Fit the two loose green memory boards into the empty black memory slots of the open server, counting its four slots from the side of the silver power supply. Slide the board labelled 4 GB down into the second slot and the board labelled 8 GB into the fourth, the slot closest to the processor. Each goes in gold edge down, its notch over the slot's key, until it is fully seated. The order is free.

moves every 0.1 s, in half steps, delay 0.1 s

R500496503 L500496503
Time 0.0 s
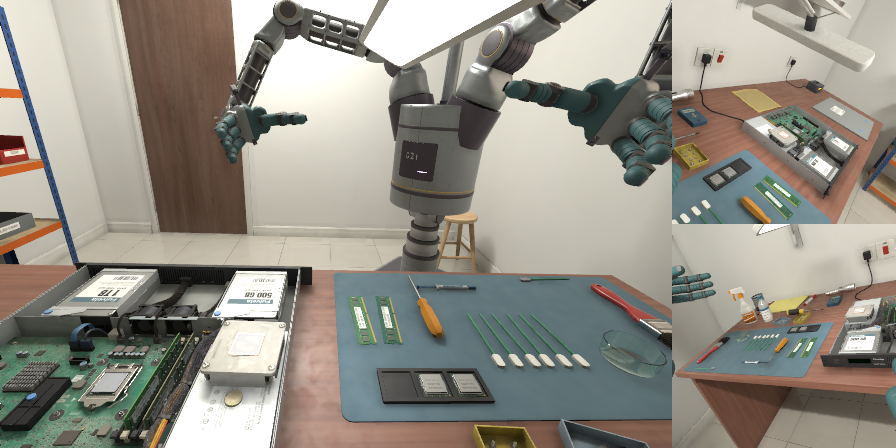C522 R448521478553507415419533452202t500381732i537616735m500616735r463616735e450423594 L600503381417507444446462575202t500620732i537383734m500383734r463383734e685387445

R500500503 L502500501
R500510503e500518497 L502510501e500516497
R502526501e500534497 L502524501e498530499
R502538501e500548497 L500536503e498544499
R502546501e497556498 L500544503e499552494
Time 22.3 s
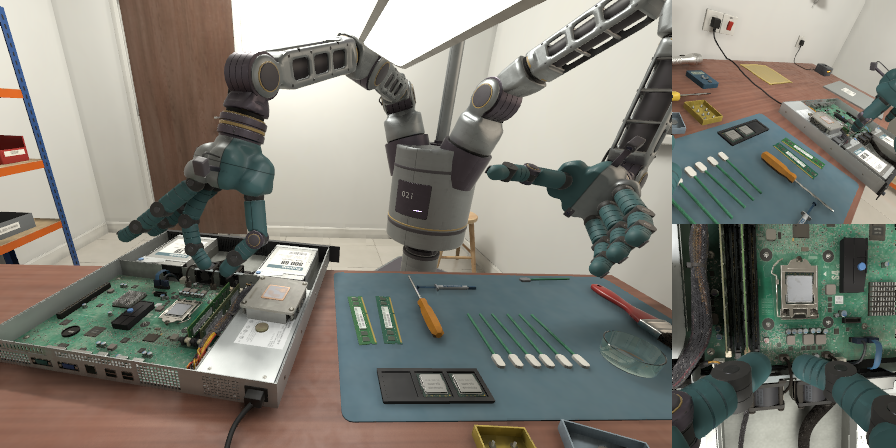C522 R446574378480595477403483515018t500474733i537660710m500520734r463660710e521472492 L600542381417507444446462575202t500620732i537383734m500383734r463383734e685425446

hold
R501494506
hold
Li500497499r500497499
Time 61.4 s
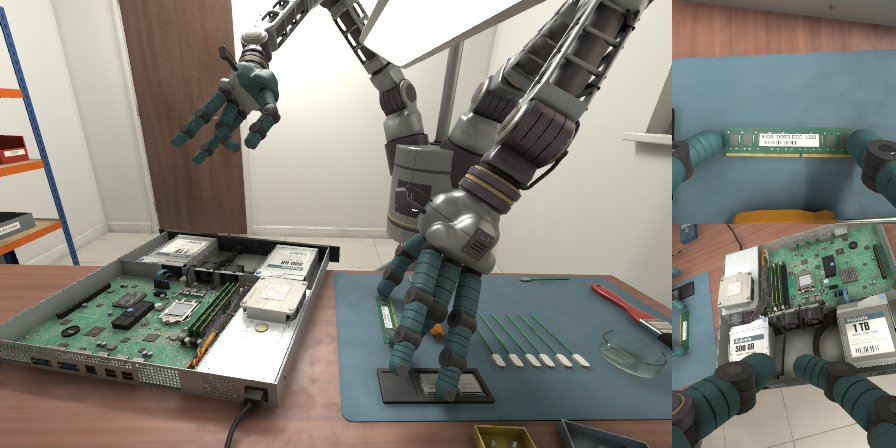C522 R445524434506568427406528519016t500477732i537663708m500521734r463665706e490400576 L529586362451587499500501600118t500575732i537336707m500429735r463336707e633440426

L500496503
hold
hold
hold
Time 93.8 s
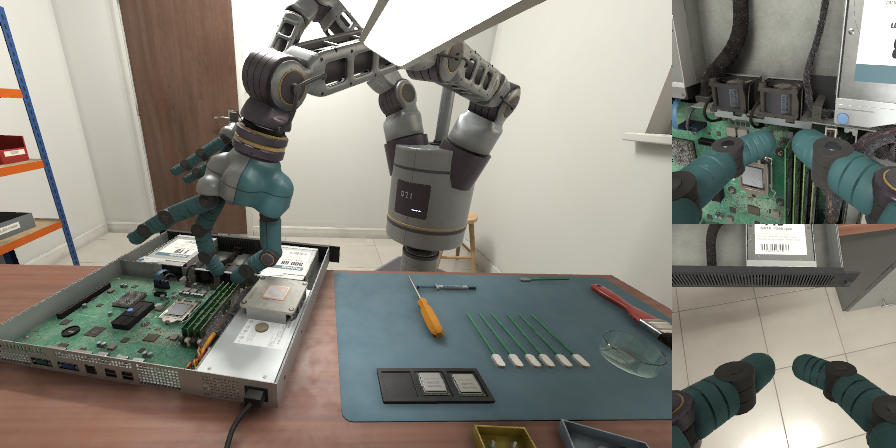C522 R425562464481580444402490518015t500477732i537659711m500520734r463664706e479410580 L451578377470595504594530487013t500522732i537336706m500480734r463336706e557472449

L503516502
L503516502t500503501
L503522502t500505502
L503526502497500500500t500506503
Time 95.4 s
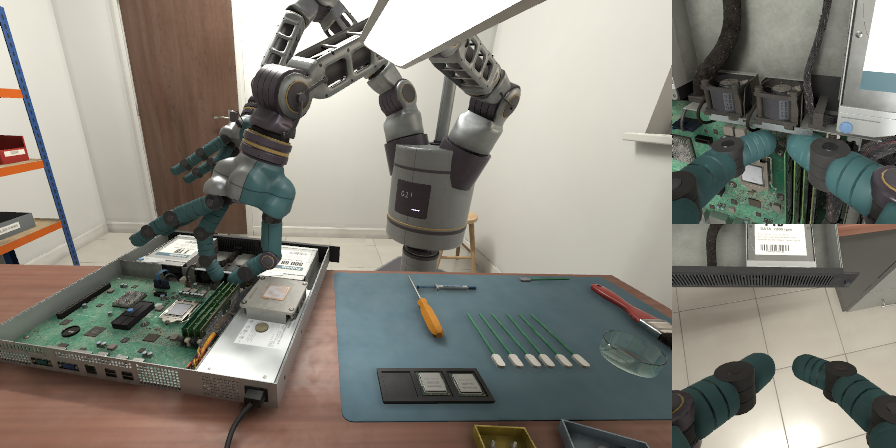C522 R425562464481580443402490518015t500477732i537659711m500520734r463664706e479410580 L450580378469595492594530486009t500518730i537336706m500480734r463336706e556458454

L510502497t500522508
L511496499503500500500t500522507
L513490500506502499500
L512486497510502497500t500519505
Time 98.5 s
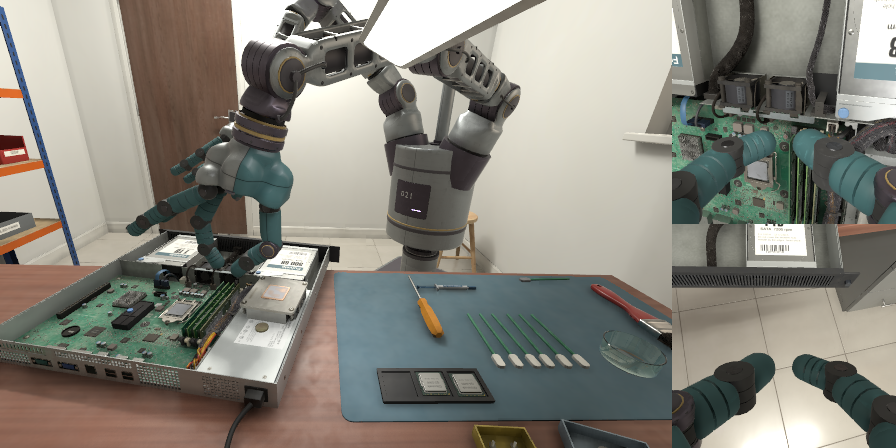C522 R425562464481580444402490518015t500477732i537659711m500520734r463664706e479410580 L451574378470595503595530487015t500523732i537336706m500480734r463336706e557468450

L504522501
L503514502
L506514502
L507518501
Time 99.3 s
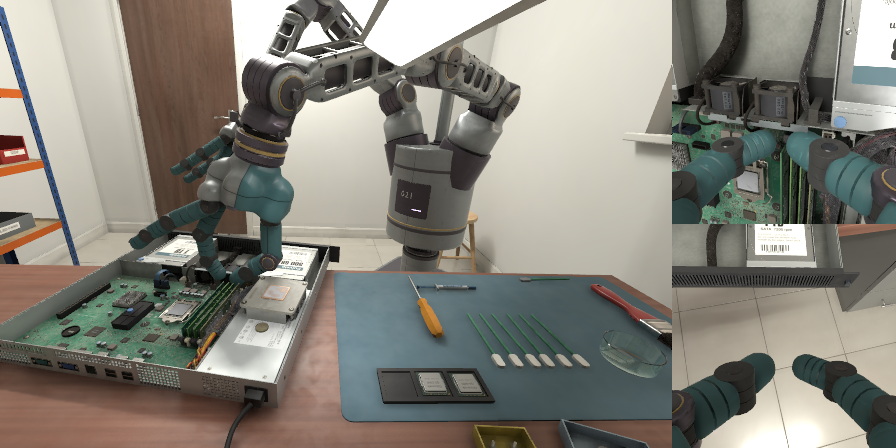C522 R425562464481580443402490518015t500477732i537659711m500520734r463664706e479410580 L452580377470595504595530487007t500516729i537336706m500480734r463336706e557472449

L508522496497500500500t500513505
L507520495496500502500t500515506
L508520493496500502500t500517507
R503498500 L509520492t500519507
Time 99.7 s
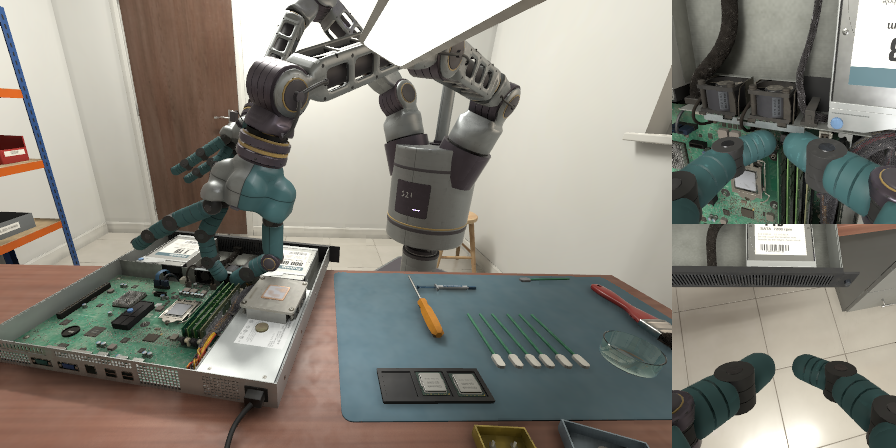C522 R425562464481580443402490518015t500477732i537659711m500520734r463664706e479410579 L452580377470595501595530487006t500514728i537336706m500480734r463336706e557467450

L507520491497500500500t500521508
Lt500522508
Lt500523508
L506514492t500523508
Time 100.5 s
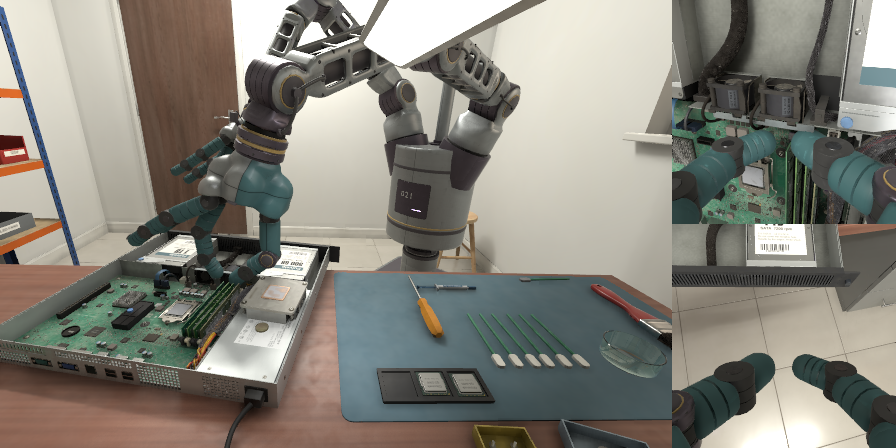C522 R424562464481580444402490518015t500477732i537659711m500520734r463664706e479410580 L450579378470595499595530487015t500524733i537336706m500480734r463336706e557466451

L511480496506502499500t500517504
R503494500 L511474496506502499500t500515503
L509474495506502499500
L510482497t500505501
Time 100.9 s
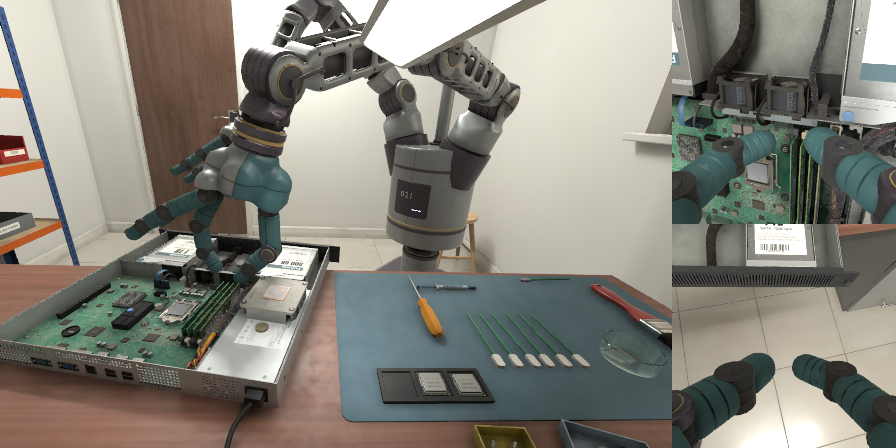C522 R425562464481580443402490518015t500477732i537659711m500520734r463664706e479410580 L450575377470595503594530487030t500539737i537336706m500480734r463336706e557470450

L507492501
Lt500492498
Lt500484495
Lt500483495
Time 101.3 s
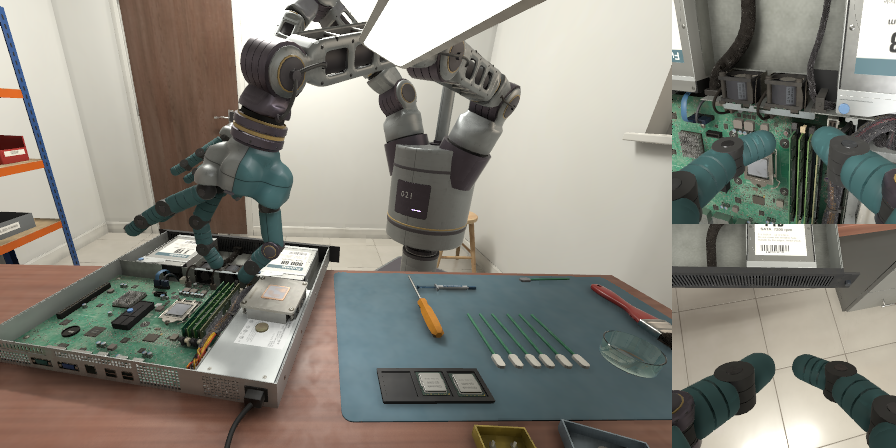C522 R425562464481580444402490518015t500477732i537659711m500520734r463664706e479410580 L451573377470595504594530487030t500538737i537336706m500480734r463336706e557471449

hold
L502496504t500493498
L496496505t500497499
L491496505500500503500
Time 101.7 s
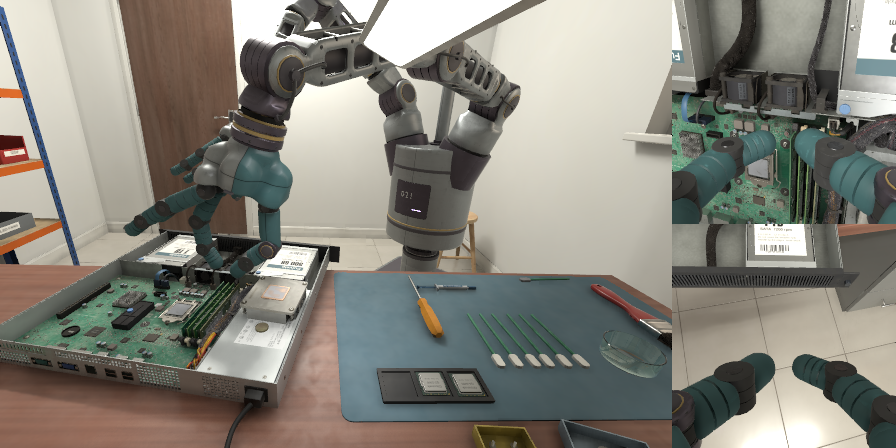C522 R424562464481580444402490518015t500477732i537659711m500520734r463664706e479410580 L450573377470595504594530487016t500524732i537336706m500480734r463336706e557472450

L489498507502500504500
R503496502 L491496505501500506500
L489496507
L492494507499500504500
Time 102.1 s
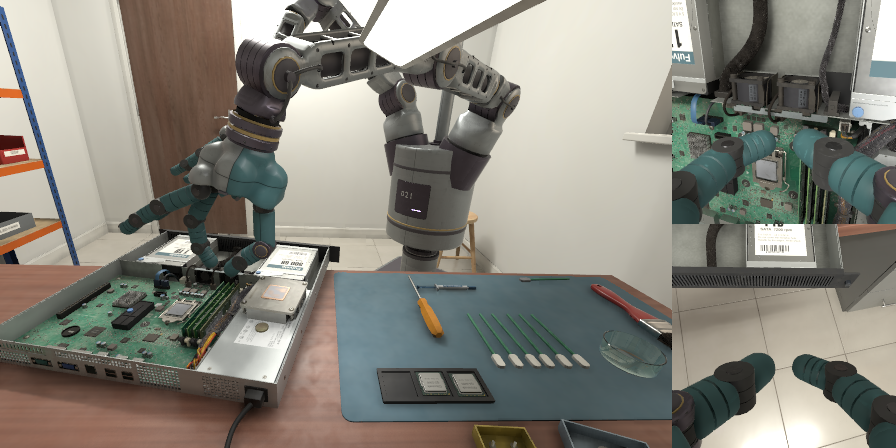C522 R425562464481580444402490518015t500477732i537659711m500520734r463664706e479410580 L447573377468595505594532487015t500523732i537336706m500480734r463336706e556474450

hold
hold
R503496500
hold
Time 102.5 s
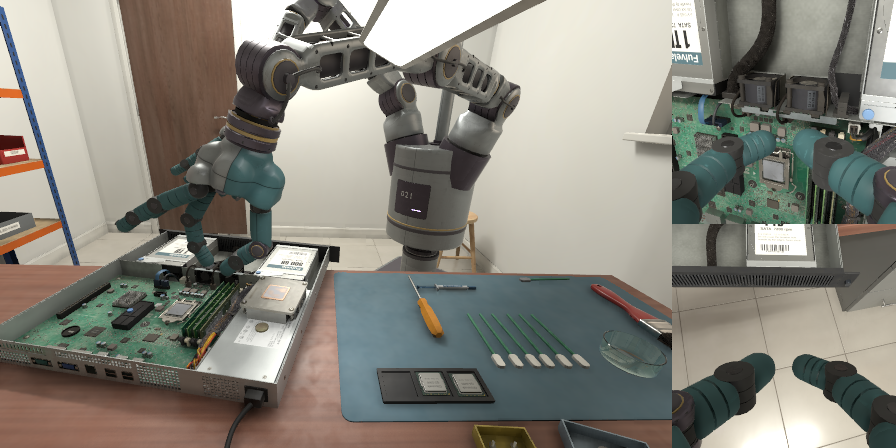C522 R425562464481580444402490518015t500477732i537659711m500520734r463664706e479410580 L446573378467594504593533487015t500523732i537336706m500480734r463336706e556473450

L506504502
L506514502
L506522502500500503500
L505520504
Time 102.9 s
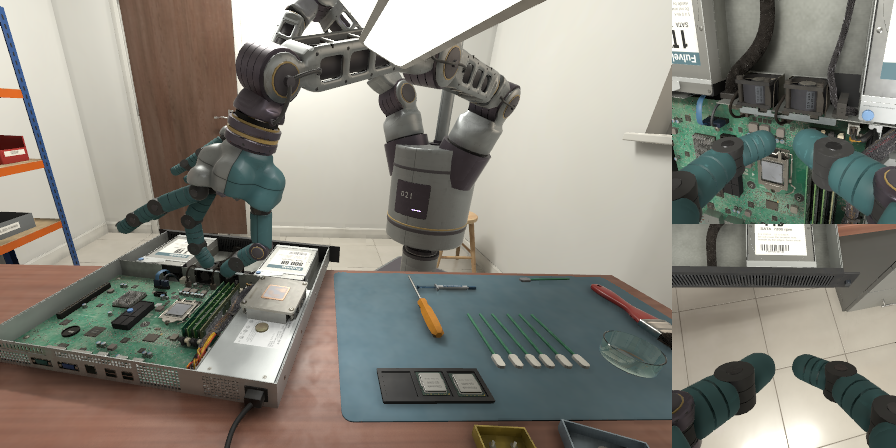C522 R425562464481580444402490518015t500477732i537659711m500520734r463664706e479410580 L446575378467594505593534487015t500523732i537336706m500480734r463336706e556475450

L506516502
L507514501
L507518501
L510518500
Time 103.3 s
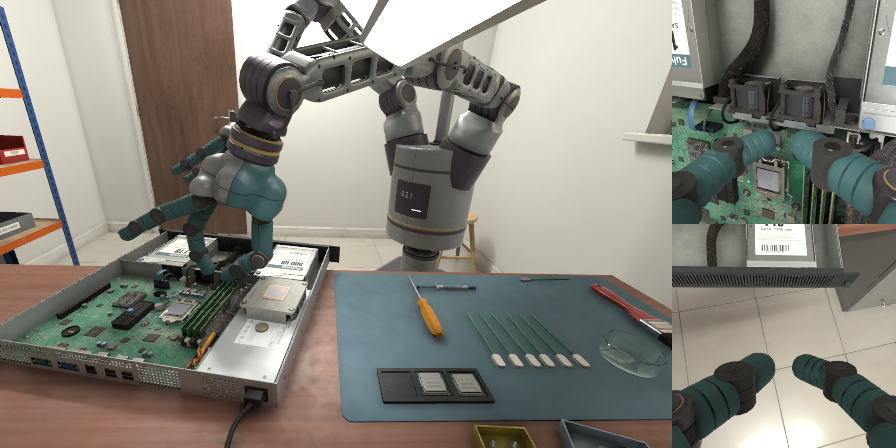C522 R425562464481580443402490518015t500477732i537659711m500520734r463664706e479410580 L446579378466594505593535487012t500520731i537336706m500480734r463336706e557475449

L514520498t500504502
L517522498
L514522498496500499500t500509503
L512522497492498501500t500511504
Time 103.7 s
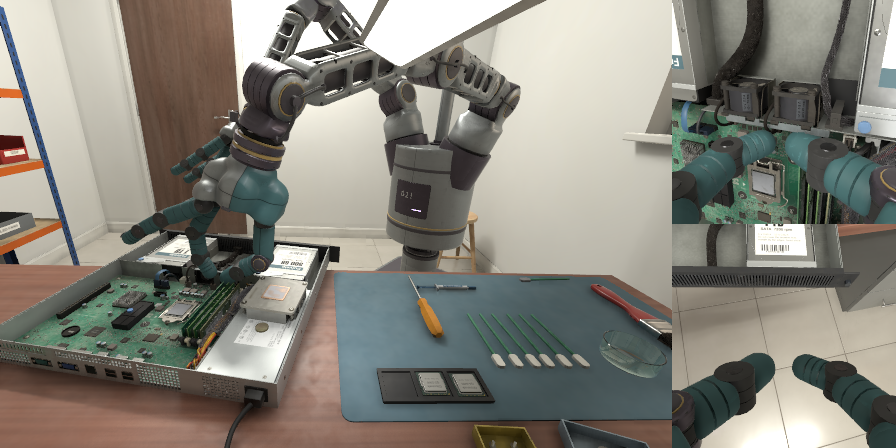C522 R425562464481580443402490518015t500477732i537659711m500520734r463664706e479410580 L447580378465594504593535487007t500515729i537336706m500479735r463336706e557472449

L511520499489498501500t500514505
R503498500 L512518497489498501500t500516506
L512520494490498500500t500518507
L512520494490496500500t500519507
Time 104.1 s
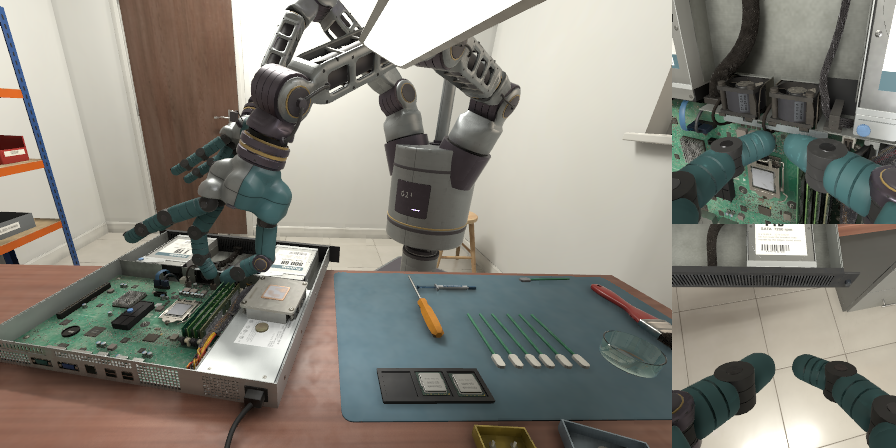C522 R425562464481580443402490518015t500477732i537659711m500520734r463664706e479410580 L447580378464593496592536486007t500515728i537336706m500479734r463336706e558461451

R501496498 L513520493491498498500t500521508
Lt500521508
L511514493t500523508m500501501
L505506494t500524508
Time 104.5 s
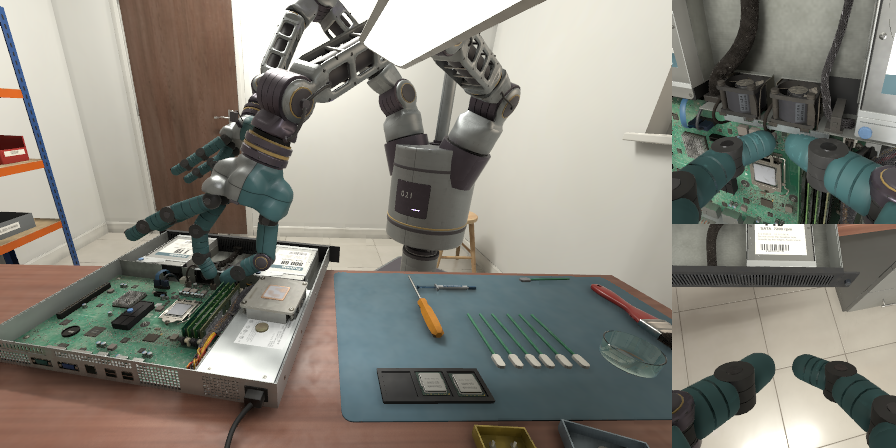C522 R425562464481580443402490518015t500477732i537659711m500520734r463664706e479410580 L447580378463593491592535485008t500516729i537336706m500480734r463336706e558457453

L502498497501500498500t500524508
L504490498504500498500t500524507m500499500
L507484498507502498500
L509480495511504496500
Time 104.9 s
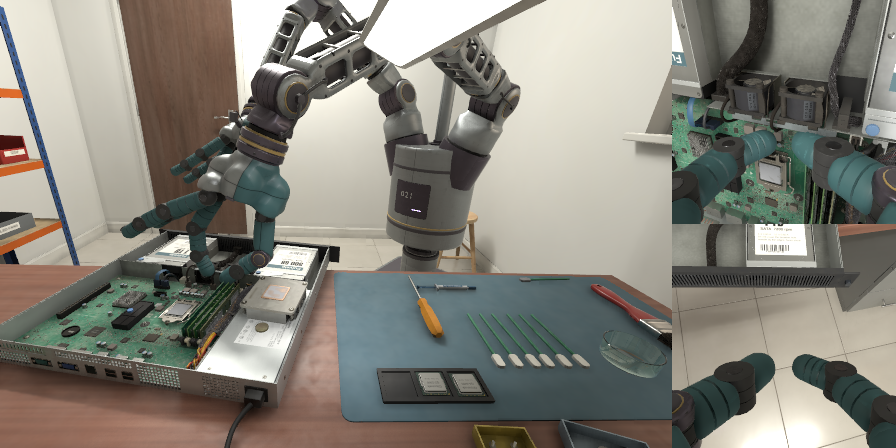C522 R424562464481580444402490518015t500477732i537659711m500520734r463664706e479410580 L445578379464593493593535486018t500526734i537336706m500480735r463336706e558459453

L509476492514504496500t500515503
R503496500 L509474492515504497500t500510502
L509476495511502499500t500506501
hold
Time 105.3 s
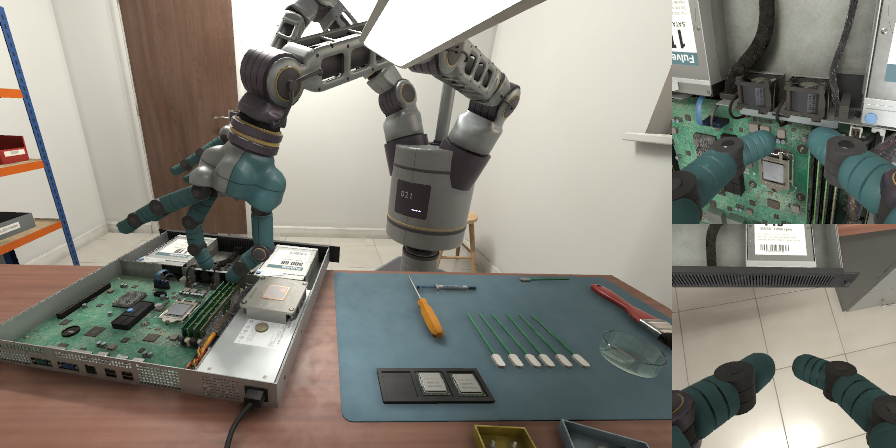C522 R425562464481580444402490518015t500477732i537659711m500520734r463664706e479410580 L446574378466594503593534487032t500541737i537336706m500480735r463336706e557472450

L506494502502500501500t500486496
Lt500483495
L504496501t500483495
hold
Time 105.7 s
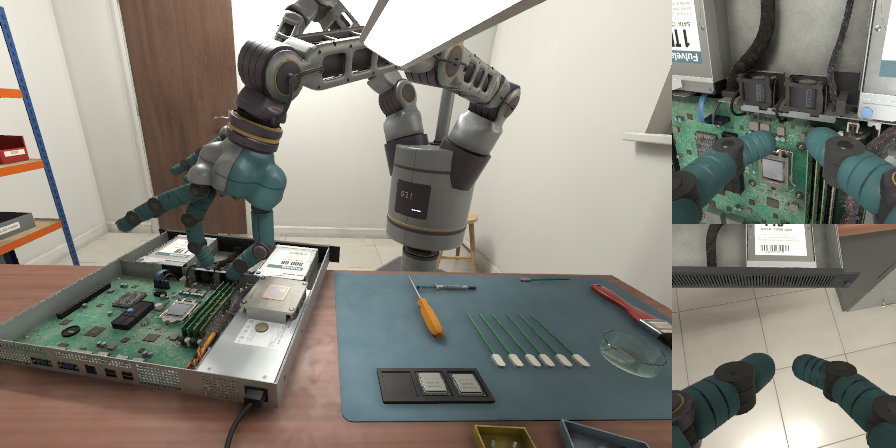C522 R424562464481580444402490518015t500477732i537659711m500520734r463664706e479410580 L446573378466594505593534487021t500530734i537336706m500480735r463336706e557473449

hold
L503502505
L505506507
L505510507
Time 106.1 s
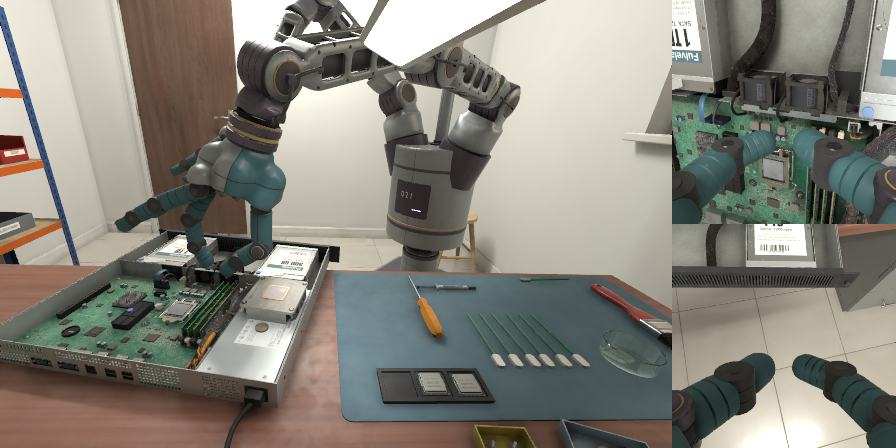C522 R424562464481580444402490518015t500477732i537659711m500520734r463664706e479410580 L446574378466594505593534487015t500523732i537336706m500480735r463336706e557474449

L505512504
L505514504
L505516504
L506516502
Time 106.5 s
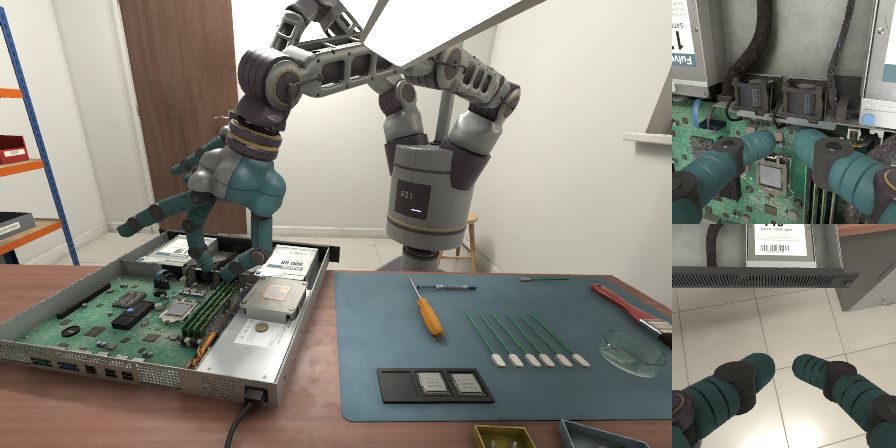C522 R424562464481580444402490518015t500477732i537659711m500520734r463664706e479410580 L446577378466594505593534487015t500523732i537336706m500480735r463336706e556475449

L506516502
L507516501
L510518500
L514520498t500505502
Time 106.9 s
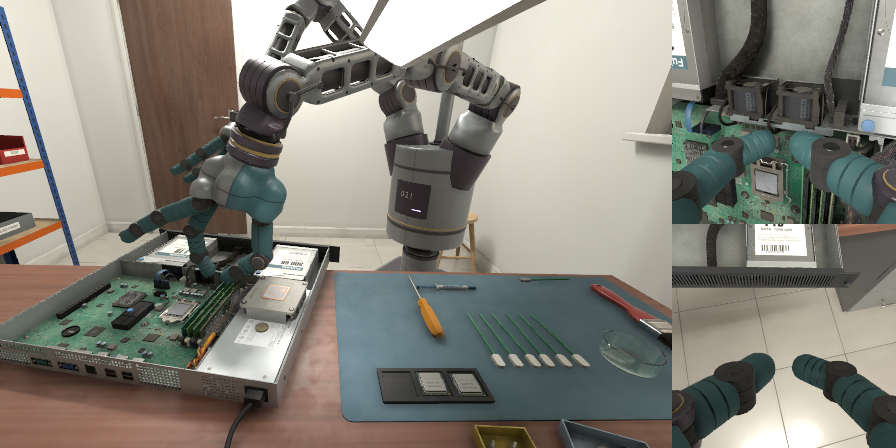C522 R425562464481580443402490518015t500477732i537659711m500520734r463664706e479410580 L446579378466594505593534487010t500519730i537336706m500480735r463336706e556476449

L516522500498500499500t500507503
L514522498497500500500t500509504
L512520497497500500500t500512506
R503498500 L511520496497498500500t500514506
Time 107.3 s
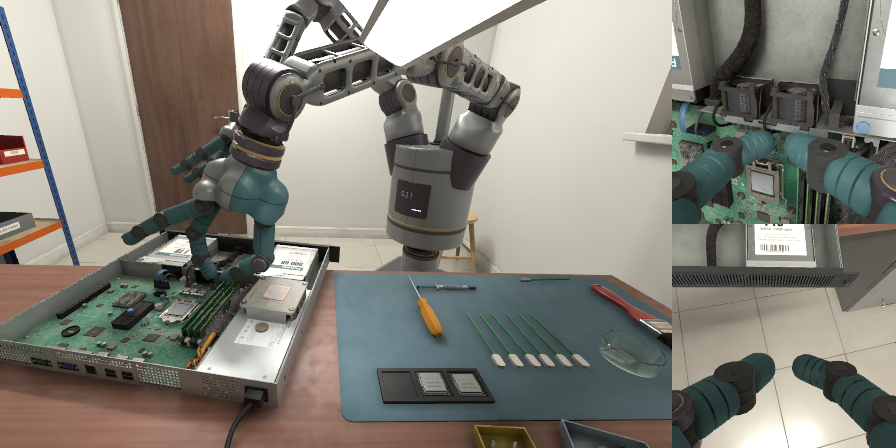C522 R425562464481580443402490518015t500477732i537659711m500520734r463664706e479410580 L447580378466594503593534487008t500515728i537336706m500479735r463336706e557471449

L511520493496498499500t500516507
L511520493494500501500t500517507
L510520490494500501500t500519507m500502499
Lt500520507
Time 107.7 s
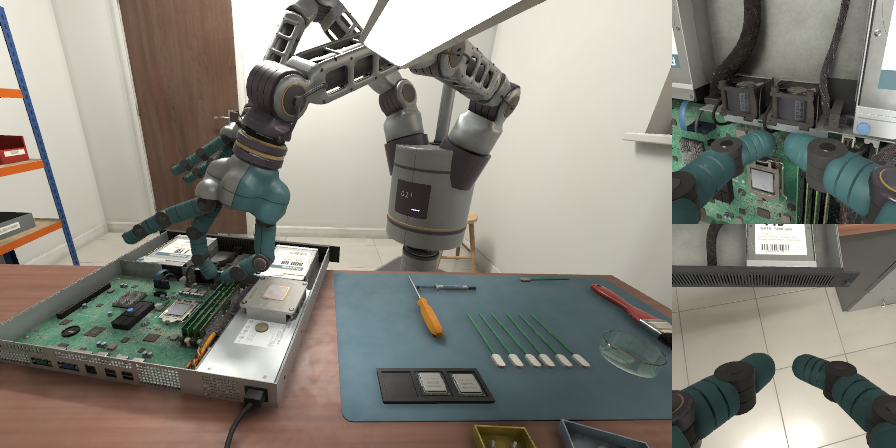C522 R425562464481580443402490518015t500477732i537659711m500520734r463664706e479410580 L447580378465594500593535487008t500515729i537336706m500479735r463336706e558468450

L510520490t500521508
L506512492t500523507m500501500
L501502496t500524508
L501496498501500498500t500524507
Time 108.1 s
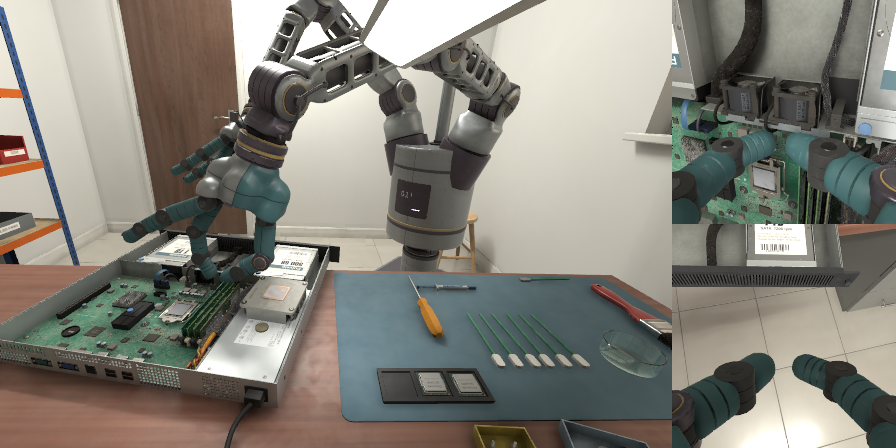C522 R425562464481580443402490518015t500477732i537659711m500520734r463664706e479410580 L446579378465594499593535487010t500519730i537336706m500481734r463336706e557466451

L504490501m500499500
L508484499504502498500t500519505
L511478496507502498500
L509474495508502499500
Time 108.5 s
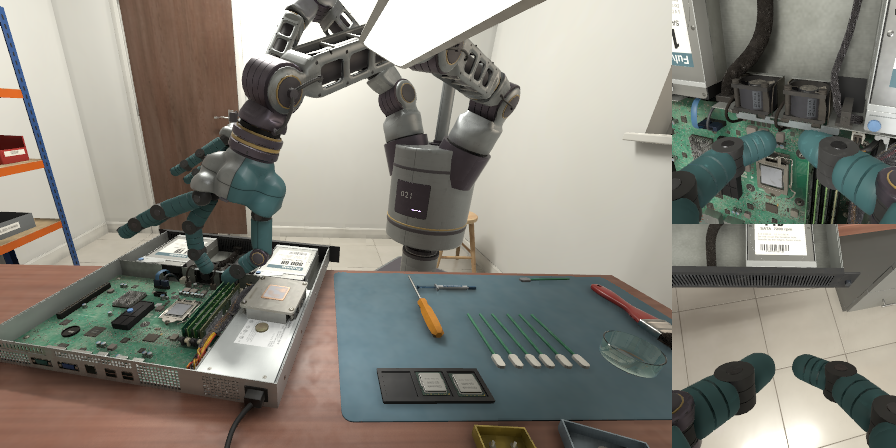C522 R424562464481580444402490518015t500477732i537659711m500520734r463664706e479410580 L445577378466594501593534487025t500533735i537336706m500480734r463336706e557469450

R503496500 L509472495506502499500t500506502
L510480497503502500500
R503496500 Lt500493498
Lt500485495
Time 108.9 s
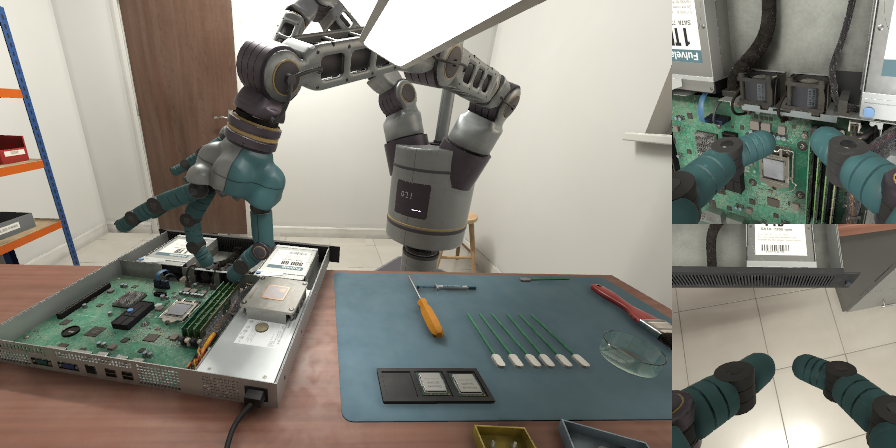C522 R425562464481580444402490518015t500477732i537659711m500520734r463664706e479410580 L446573377466594505593534487033t500541738i537336706m500480734r463336706e556474449

Lt500484495
Lt500491496m500498500
L504488508493498499500t500496498
L506478512487496500500
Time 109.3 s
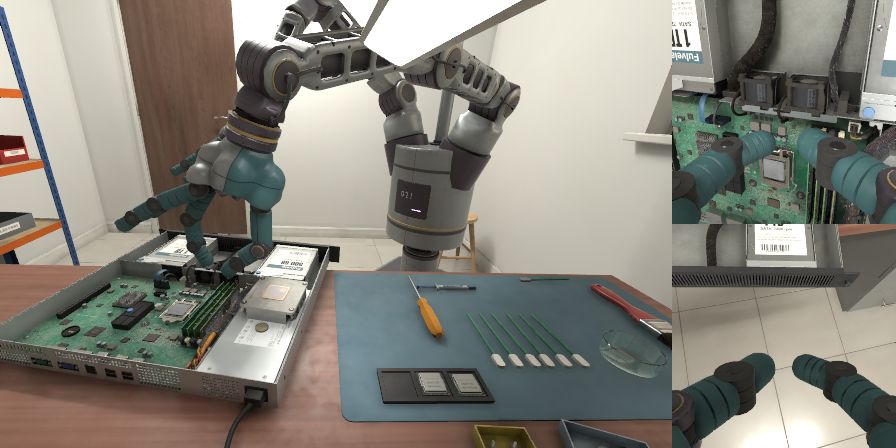C522 R425562464481580444402490518015t500477732i537659711m500520734r463664706e479410580 L446573378466594505593534487019t500526733i537336706m500479734r463336706e556474450

L506464518482496501500t500503500m500496501e500394533
R503494502 L511458521479494501500t500505500m500495500
L513454528476494501500
R502496501 L518450532478492503500m500497500
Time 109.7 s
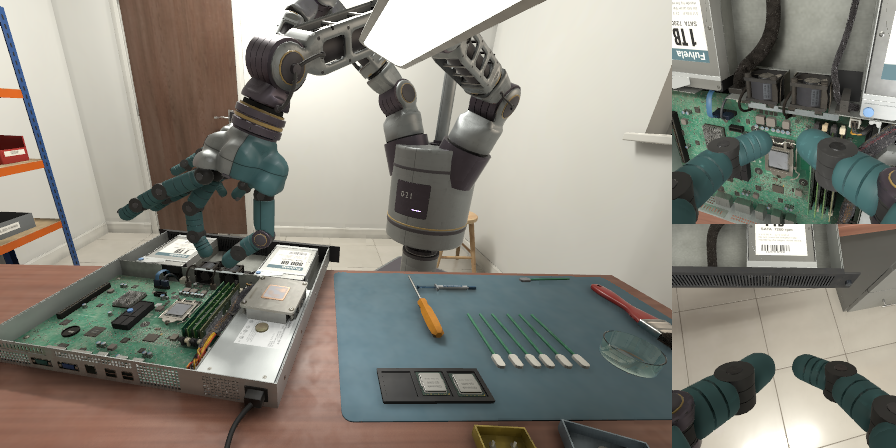C522 R425562464481580444402490518015t500477732i537659711m500520734r463664706e479410580 L446567381465593491593533486025t500528732i537336706m500475734r463336706e558445459

L530444539485488506500t500507500m500493500
L541440548490486510500t500502500m500497500
L552436554496486515500t500507500m500493500
R504496501 L555436559504484518500t500502500m500498500
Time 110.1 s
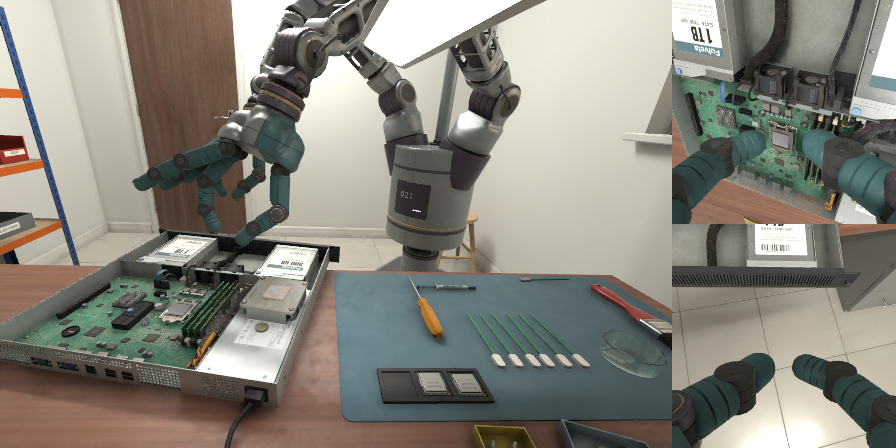C522 R424562464481580444402490518015t500477732i537659711m500520734r463664706e479410580 L451558387461589478592538490035t500533732i537336706m500470734r463336706e563426467

L561438558510484520500t500507500m500493500
L563444560514484521500t500502500m500498500
L566448555518484522500t500507500m500493500
L566452552520484523500t500502500m500498500
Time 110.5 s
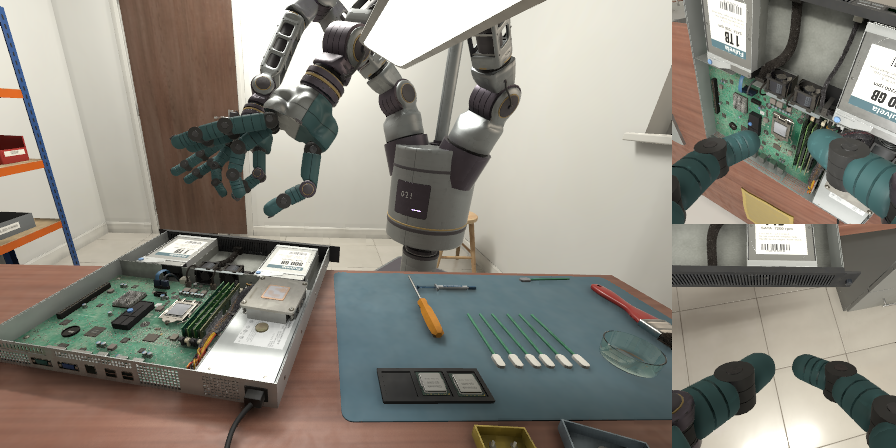C522 R425562464481580444402490518015t500477732i537659711m500520734r463664706e479410580 L465544401448582475584555504045t500538732i537336706m500464734r463336706e587402472

L561460543521486522500t500507500m500493500
L551470535520490520500t500511500m500490500
L543476529519492518500t500502500m500498500
R505498497 L538480523518494516500t500505500m500496500
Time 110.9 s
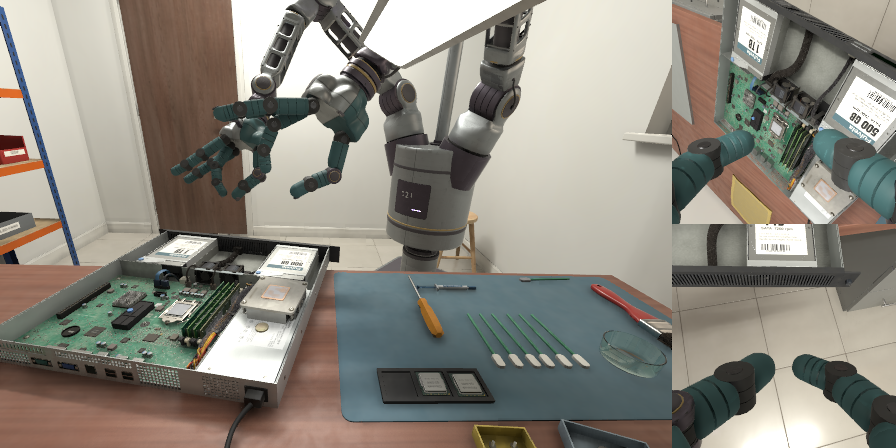C522 R425562464481580444402490518015t500477732i537659711m500520734r463664706e479410580 L476536410438575477572566519062t500546732i537336706m500456735r463336706e609397465

R511500493 L534482519514496514500t500507500m500493500
R515504491503502500500 L532486515514496514500t500514500m500486500
R516504492 L529486515514496514500t500501500m500499500
R517504491 L531488512514496514500t500502500m500499500
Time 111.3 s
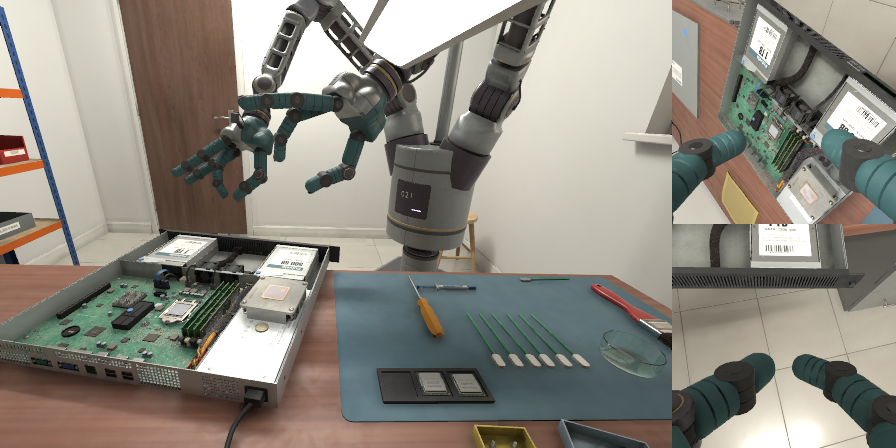C522 R427563462481581445402490519015t500477732i537659711m500520734r463664706e480410576 L483533414431570480564571529079t500555732i537336706m500447735r463336706e625399458

R517506491503500500500 L530486514513498513500t500505500m500496500
R521506486 L530486514513498513500t500511500m500489500
R521504483503500500500 L533488513514496514500
R523508487503500500500 L533490513514496514500t500502500m500499500
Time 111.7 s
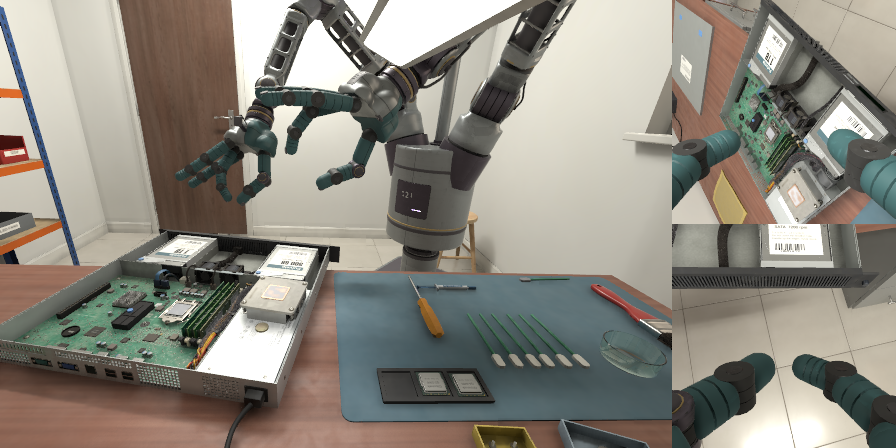C522 R430565460481582445402490519015t500477732i537659711m500520734r463664706e481410573 L488531417427566483558573536085t500558732i537336706m500444735r463336706e636403453

R524508486503500500500 L534490512515496517500t500504500m500497500
R524510486503500500500 L536490513515496517500t500505500m500495500
R524508483503500500500 L538490510515496517500t500501500m500499500
R525508481503500500500 L540492511518498516500t500505500m500495500e588566462
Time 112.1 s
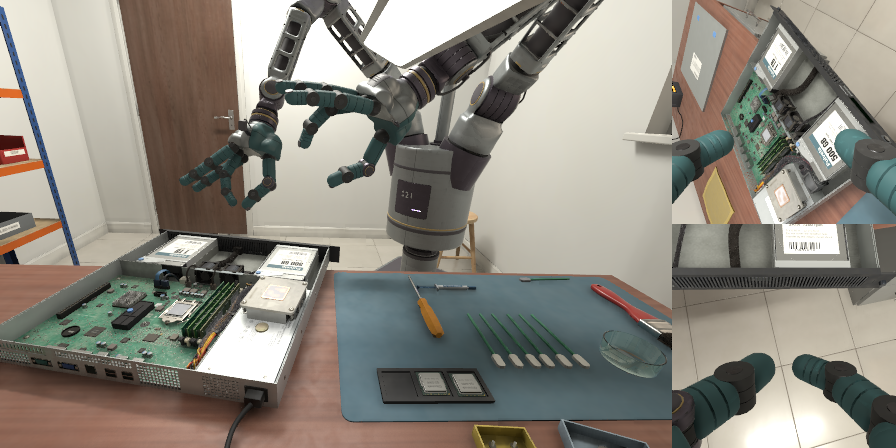C522 R435568456482583447402491518015t500477732i537659711m500520734r463664706e485410565 L496529420421559485547575547099t500565732i537336706m500437735r463336706e656412446

R526510483503500500500 L543494511519498518500t500505500m500495500e592574463
R529512482504500498500 L547494512519496518500t500501500m500499500
R530512481504500498500 L550496511520496520500t500504500m500496500
R533512478506500499500 L554496512521496522500t500505500m500496500e615612474
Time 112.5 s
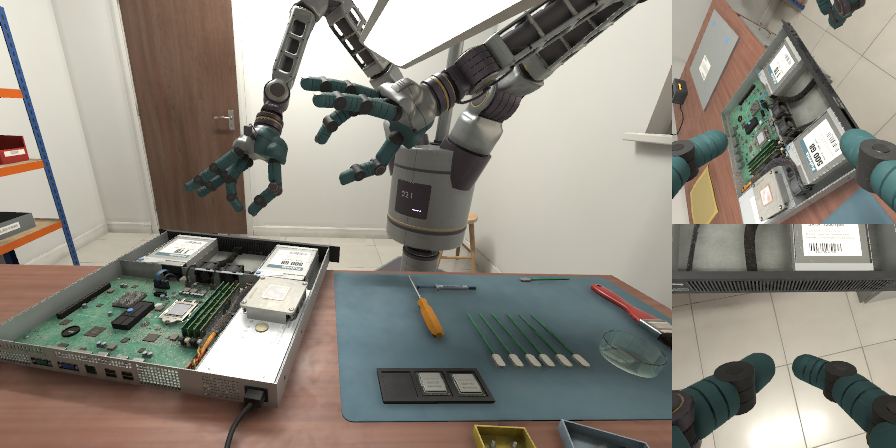C522 R441571452483585450402491518015t500477732i537659711m500520734r463664706e488410558 L505528423416552489538573557105t500568732i537336706m500434735r463336706e675424442

R533516478 L557496509523496523500t500503500m500497500e617620480
R538518471506500499500 L557496512523496523500t500505500m500496500
R538518468506500499500 L553496511523496523500
R540520465506500499500 L545496507521496519500t500504500m500496500
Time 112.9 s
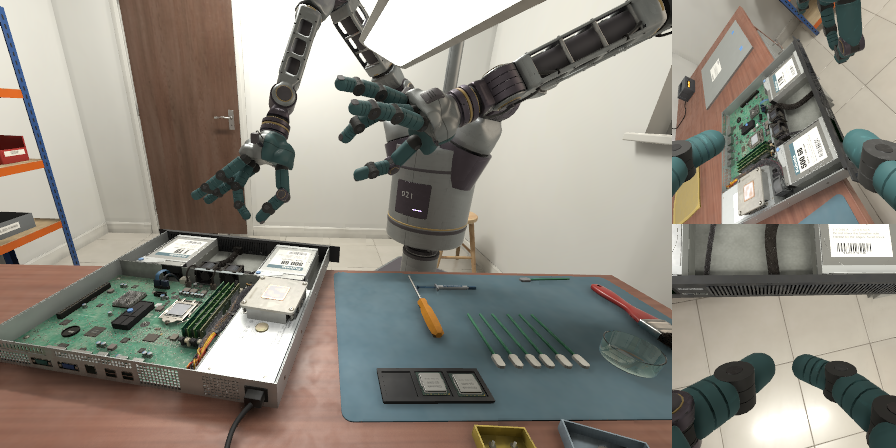C522 R448575447484587453402492518015t500477732i537659711m500520734r463664706e494411547 L516527426409542492525568569113t500572732i537336706m500430735r463336706e698445441

R537520463504500498500 L533496506514498514500
R531520461504500498500 L518496504508500509500
R522518456503500500500
R512514456
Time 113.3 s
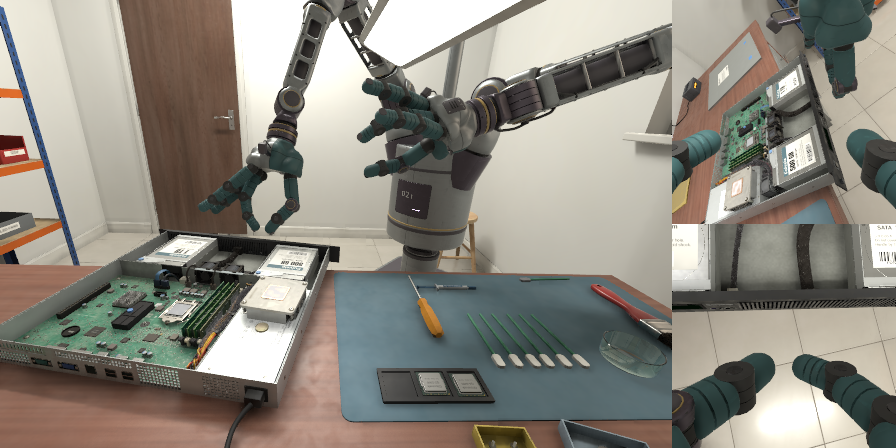C522 R455580439486589456402493517015t500477732i537659711m500520734r463664706e501414535 L522527427406535494518563575119t500574732i537336706m500428735r463336706e707456443

R502510458
R496504469
R497502478
hold
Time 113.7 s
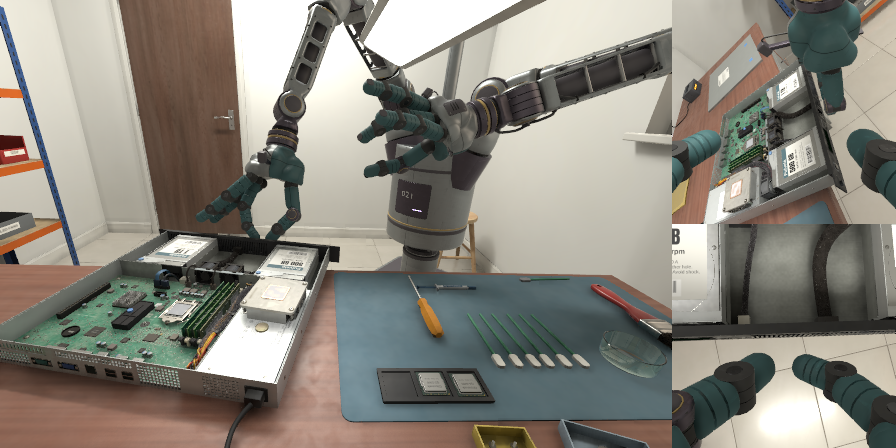C522 R456582430486589457402493517015t500477732i537659711m500520734r463664706e504418528 L522527426406534494518563575119t500575732i537336706m500427735r463336706e707457442

R498498499
hold
hold
R500496503500500500500
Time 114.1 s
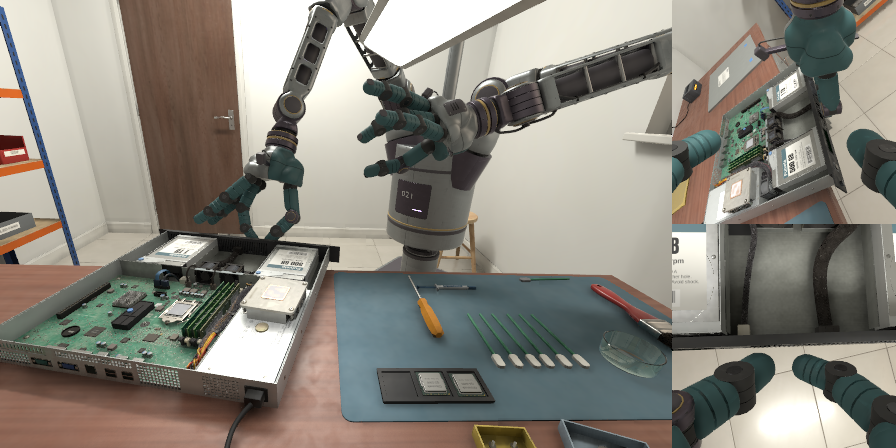C522 R455583429485589456402492518015t500477732i537659711m500520734r463664706e504418528 L522527426406534494518563575119t500575732i537336706m500427735r463336706e707457442

hold
hold
L496498505
hold
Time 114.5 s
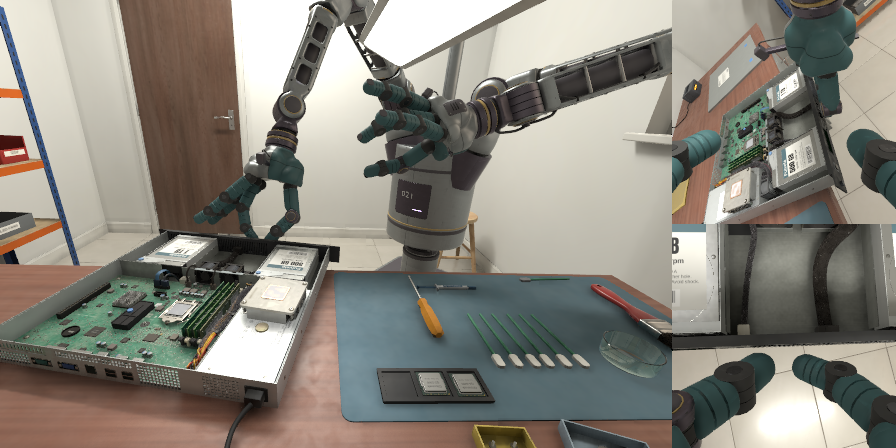C522 R455583429485589456402492518015t500477732i537659711m500520734r463664706e505418527 L522527427406534494518563575119t500575732i537336706m500427735r463336706e707457442

L498496503
hold
hold
R498496493
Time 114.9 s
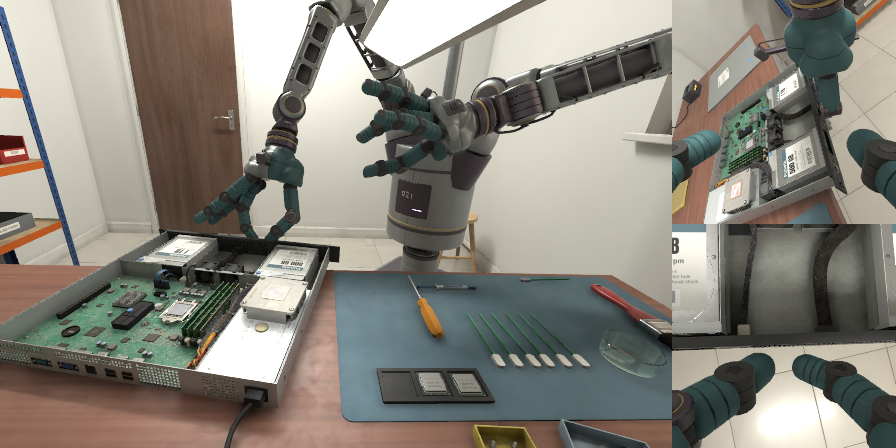C522 R455583429485589456402492517015t500477732i537659711m500520734r463664706e505418527 L521527427406534494518563575119t500575732i537336706m500427735r463336706e706457442

R497496485
R496498482
R496496479
R492496471
